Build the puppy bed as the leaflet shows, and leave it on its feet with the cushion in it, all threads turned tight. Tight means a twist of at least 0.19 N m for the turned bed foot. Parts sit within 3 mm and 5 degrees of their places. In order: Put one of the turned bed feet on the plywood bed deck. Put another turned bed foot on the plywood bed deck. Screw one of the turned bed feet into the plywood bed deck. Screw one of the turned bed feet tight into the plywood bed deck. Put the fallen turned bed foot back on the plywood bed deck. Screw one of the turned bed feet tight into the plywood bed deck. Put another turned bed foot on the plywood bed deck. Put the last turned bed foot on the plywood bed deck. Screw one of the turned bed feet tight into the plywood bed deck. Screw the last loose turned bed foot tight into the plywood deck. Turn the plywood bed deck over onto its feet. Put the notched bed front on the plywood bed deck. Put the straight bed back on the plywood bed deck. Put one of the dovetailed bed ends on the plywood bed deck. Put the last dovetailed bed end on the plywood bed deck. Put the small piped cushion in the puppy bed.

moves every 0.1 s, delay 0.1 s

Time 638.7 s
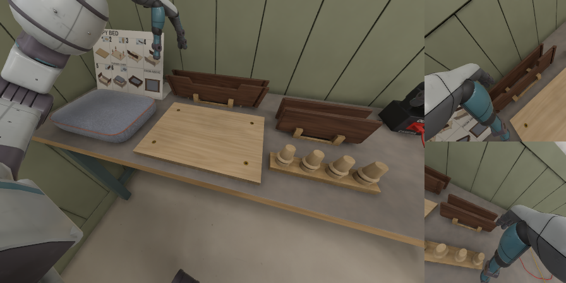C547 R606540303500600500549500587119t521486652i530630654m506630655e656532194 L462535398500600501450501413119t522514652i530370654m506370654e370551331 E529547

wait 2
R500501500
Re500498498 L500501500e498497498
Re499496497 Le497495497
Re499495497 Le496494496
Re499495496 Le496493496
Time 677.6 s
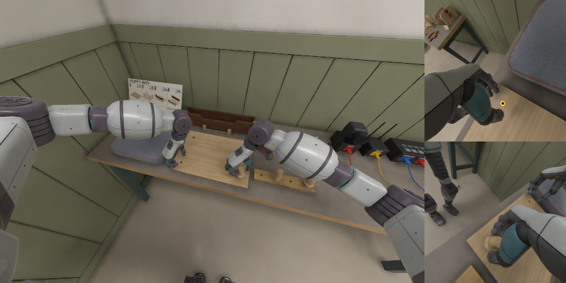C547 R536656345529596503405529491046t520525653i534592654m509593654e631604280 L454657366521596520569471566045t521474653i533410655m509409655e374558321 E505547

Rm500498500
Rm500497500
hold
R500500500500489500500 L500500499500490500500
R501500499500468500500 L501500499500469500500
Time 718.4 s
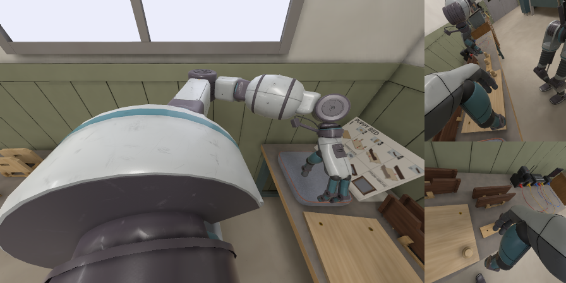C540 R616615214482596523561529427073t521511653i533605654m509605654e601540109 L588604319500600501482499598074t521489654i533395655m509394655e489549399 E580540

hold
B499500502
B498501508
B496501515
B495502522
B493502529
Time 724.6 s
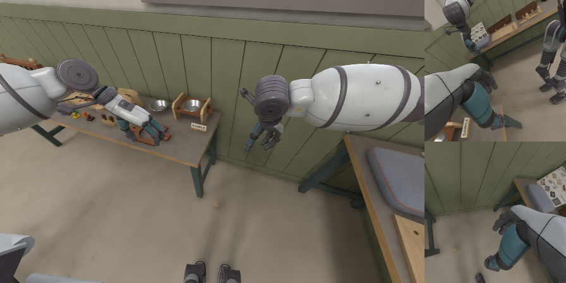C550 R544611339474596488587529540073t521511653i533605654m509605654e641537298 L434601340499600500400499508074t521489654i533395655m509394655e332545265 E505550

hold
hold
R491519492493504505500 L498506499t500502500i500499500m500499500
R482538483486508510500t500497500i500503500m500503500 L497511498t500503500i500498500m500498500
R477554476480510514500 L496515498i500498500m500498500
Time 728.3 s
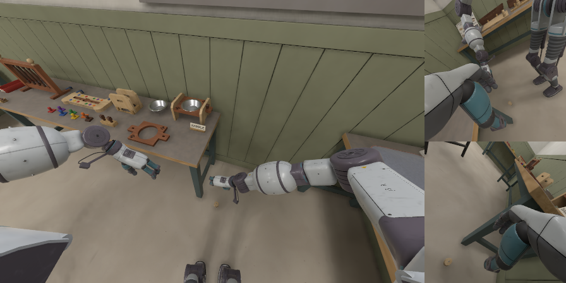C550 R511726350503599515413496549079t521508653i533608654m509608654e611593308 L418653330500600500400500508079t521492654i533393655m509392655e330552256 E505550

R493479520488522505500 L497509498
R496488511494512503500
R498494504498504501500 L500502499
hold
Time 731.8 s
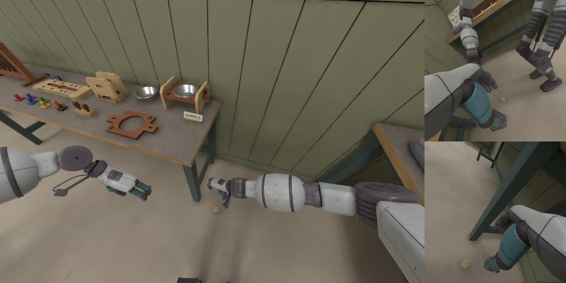C550 R507715331500600499429501570079t521508653i533608654m509608654e620604278 L415651305500600499400500508079t521492654i533393655m509392655e327542236 E505550

R500520500e502527495 L500520500e500518501
R500522500e501528495 L500521501501500500500e500519501
R500522501e501528495 L500522501e500519501
R500522501e501527495 L500522499e500518502
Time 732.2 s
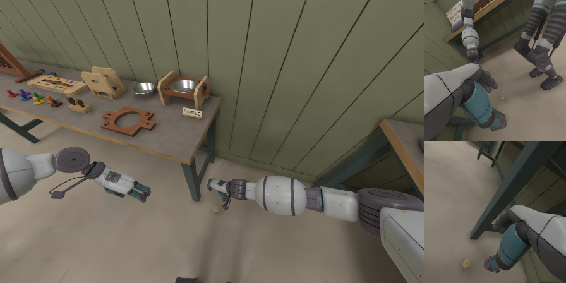C550 R506714329500600499429501570079t521508653i533608654m509608654e621605274 L415651302500600499400500508079t521492654i533393655m509392655e327540235 E505550

R500521501e501526495 L500520501e500517502
R500521500e501526495 L500520500e500517502
R501521500e502526495 L500521500e500518502
R500522500e501528494 L500522501e500519502
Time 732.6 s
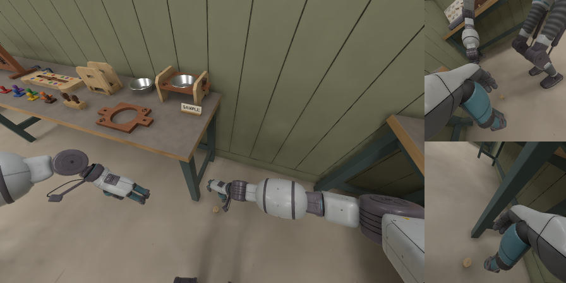C550 R506714327500600499429501570079t521508653i533608654m509608654e621608270 L415651301500600499400500508079t521492654i533393655m509392655e327540234 E505550

R500522500e501528494 L500522501e500519503
R500521500e501527495 L500521500e500518502
R500521500e501527495 L500521500e500518503
R500521500e501527495 L500521500e500518503
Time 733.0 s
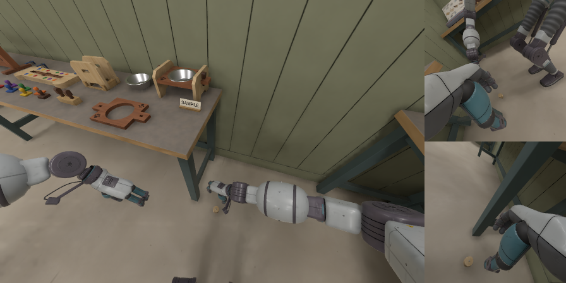C550 R506714325500600499429501570079t521508653i533608654m509608654e621610266 L415650299500600499400500508079t521492654i533393655m509392655e326538233 E505550

R500521500e501528495 L500522500e500518503
R500522500e501528495 L500522500e500517504
R500522500e501529495 L500523500e500517504
R500523501e500530495 L500523500e500518504
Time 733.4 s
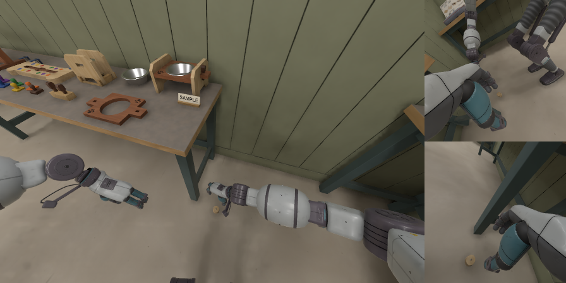C550 R506714322500600499429501570079t521508653i533608654m509608654e621612261 L415650296500600499400500508079t521492654i533393655m509392655e326536231 E505550

R500522501e501530495 L500521501e500517504
R499523500e501531494 L500522501e500517504
R500522500e501531494 L500522500e500516505
R500522500e501531494 L501522500e500516505
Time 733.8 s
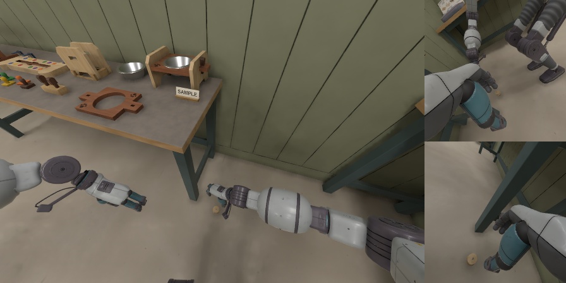C550 R506713319500600499429501570079t521508653i533608654m509608654e621615256 L414649293500600499400500508079t521492654i533393655m509392655e326533230 E505550

R500521501501500500500e501531494 L500522500e500515505
R500522500e501532493 L500522500e500515505
R500521501e501532492 L500520500e501513505
R500517501e501531493 L500517500e501511505
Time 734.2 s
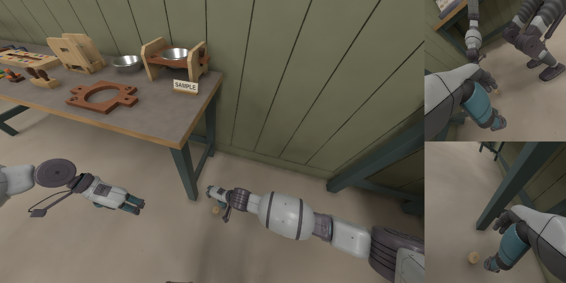C550 R505710316500600499429500570079t521508653i533608654m509608654e622615249 L414646289500600499400500508079t521492654i533393655m509392655e326527228 E505550

R500513501e502528494 L500514500e501508505
R500510501e501522493 L500511500e501505504
R500507500e498516491 L500507500501500500500
R500503500e497510491
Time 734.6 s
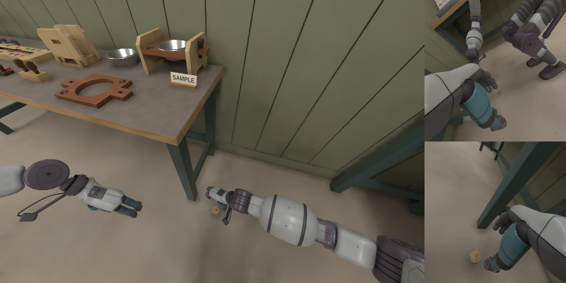C550 R505707314500600499429500570079t521508653i533608654m509608654e622618244 L414643287500600500400500508079t521492654i533393655m509392655e326523228 E505550

L500502500
hold
hold
hold
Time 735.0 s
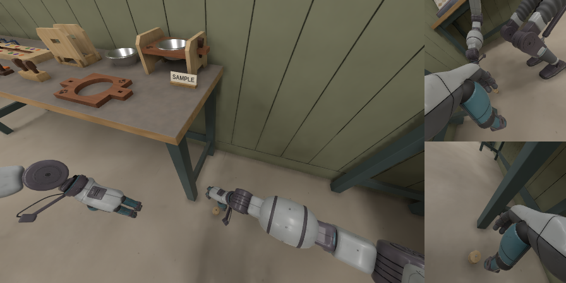C550 R505707314500600499429500570079t521508653i533608654m509608654e621619243 L414644287500600500400500508079t521492654i533393655m509392655e326523228 E505550

R500504500i500499500
R500518500t500504500i500496500m500496500
R499534500i500498500m500498500
R498546500t501516499i500492500m500493499
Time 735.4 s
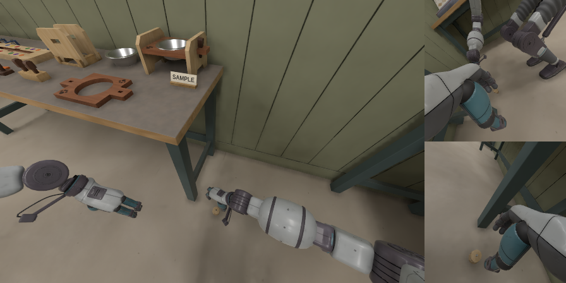C550 R505714314500600499429500570074t521511653i533605654m509605654e619622242 L414644287500600500400500508079t521492654i533393655m509392655e326523228 E505550

R499549501501500500500t500501500i500498500m500498500
R499544500t500504500i500496500m500496500e483513498 L500500500
R500534499t500495500i500502500m500501501
R499518501t500497500
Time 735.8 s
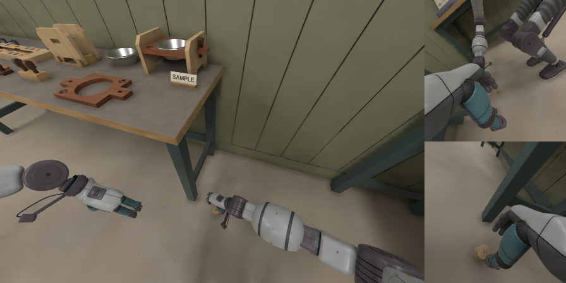C550 R505731314500600500429500570064t522516653i533601654m509602654e612627242 L414643287500600500400500508079t521492654i533393655m509392655e326522228 E505550

hold
hold
hold
R501512500
R501524500
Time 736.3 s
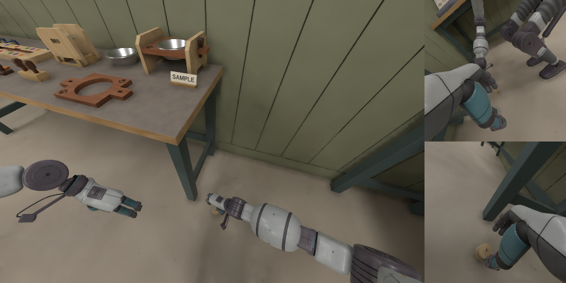C550 R505733314500600500429500570069t521513653i533603654m509603655e610628241 L414643287500600500400500508079t521492654i533393655m509392655e326522228 E505550

R501530499
R501528500
R501524500
R500520500t500502500i500498500m500498500
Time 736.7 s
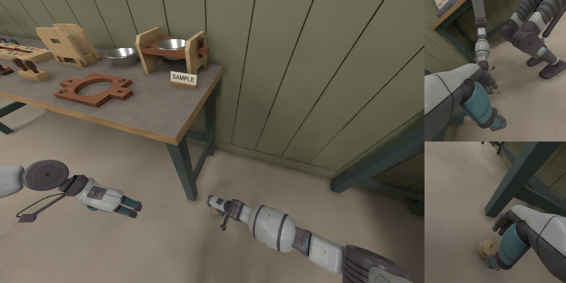C550 R505744314500600500429500570069t521513653i533603654m509603655e605631241 L414643287500600500400500508079t521492654i533393655m509392655e326522228 E505550

R501516500t500505500i500495500m500495500
R500513499t500509500i500491500m500491500
R499507500t500511500i500490500m500490500
Rt500511500i500489500m500489500
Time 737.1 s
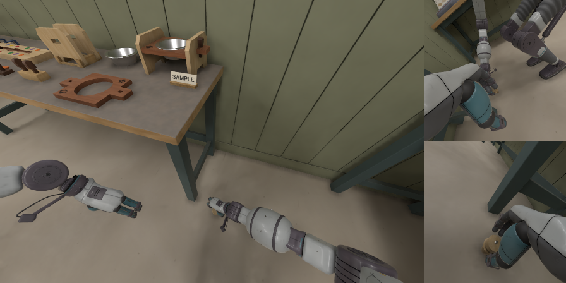C550 R505751314500600500429500570055t521520653i533596655m509596655e602633241 L414643287500600500400500508079t521492654i533393655m509392655e326522228 E505550

Rt500510500i500490500m500494500
Rt500503500i500495500m500494500
Rt500499500i501500500m500499500
Rt501513497i499494499m500493498
